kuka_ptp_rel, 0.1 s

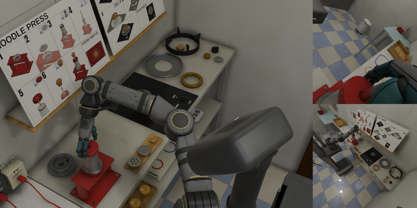R joints -125 -69 -90 65 -34 97 -84, 499 -51 223, -1 0 -100, -19 98 0, 72, tips 13 -3 104, 18 82 105, 4 82 105. Torso joints 537. Base. Camera -104 538 1186, 36 -63 -69, -87 -50 0

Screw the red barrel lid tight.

PTP_REL {A1 -0.27, A2 0.84, A3 -1.17, A4 -0.17, A5 1.03, A6 0.20, A7 -1.44}
GRIP(61.3)
SET_thumb({thumb_x 0.1, thumb_y 1.1, thumb_z 0.1})
